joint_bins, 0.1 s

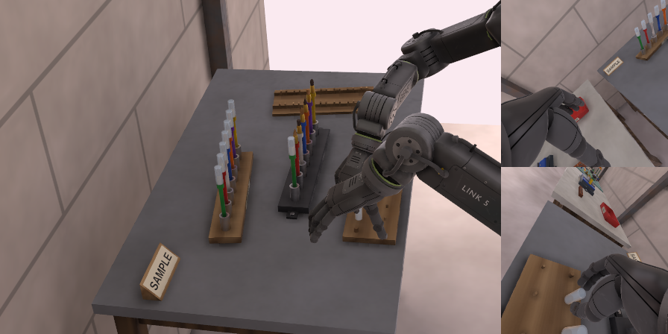R joints 51 33 -77 116 48 -59 16, 404 18 854, 0 1 -100, 44 90 0, 25, tips 12 21 104, 20 58 105, 5 58 105, -8 33 55, -18 33 50. L joints -66 73 94 125 88 -81 18, 363 437 1117, 0 0 -100, -100 0 0, 81, tips 13 10 103, 18 -89 104, 3 -90 105, -11 -90 102, -24 -88 86. Torso joints 725. Base. Camera 217 1435 1929, 23 -80 -56, -97 -22 -9

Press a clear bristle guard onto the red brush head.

128 128 128 128 128 128 128 80 128 128 128 128 128 128 128 128 128 128 128 128 128 128 128 128 128 128 128 128 128 128 255 128 128 128 128 128 128 128 128 128 128 128 128 128 128 128 128 128 128 128
